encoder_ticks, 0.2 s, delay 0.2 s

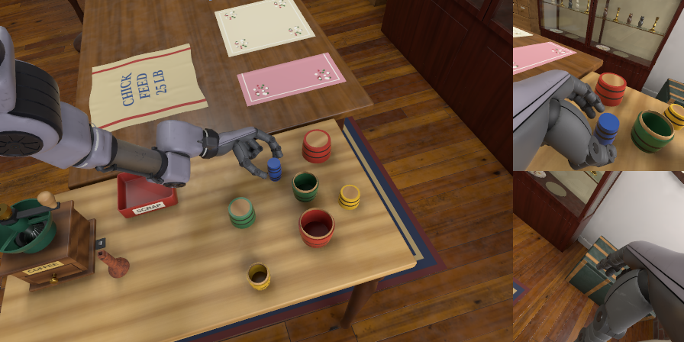R joints 28 -15 57 161 50 -170, 623 -10 217, 0 0 -100, 100 0 0, 96, tips 15 -12 123, 26 105 124, 5 106 125, -16 106 122, -40 102 103. L joints -17 16 45 -15 32 86, 296 391 47, 47 -56 -68, -78 -63 -2, 48, tips 15 -15 124, 23 -78 125, 5 -78 125, -11 -40 65, -27 -38 59. Torso joints 703. Base. Camera 172 -55 664, 12 57 -81, 93 -34 -11
2371,1880,2699,3877,2616,118,96,15,-12,123,26,105,124,5,106,125,-16,106,122,-40,102,103,1860,2234,2557,1874,2416,3029,48,15,-15,124,23,-78,125,5,-78,125,-11,-40,65,-27,-38,59,703,0,0,2048

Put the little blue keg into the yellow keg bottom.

2372,1881,2699,3878,2616,118,96,15,-12,123,26,105,124,5,106,125,-16,106,122,-40,102,103,1718,2294,2811,1902,2299,3083,37,15,-21,124,23,-75,125,5,-76,124,-11,-40,66,-27,-37,59,703,0,0,2048
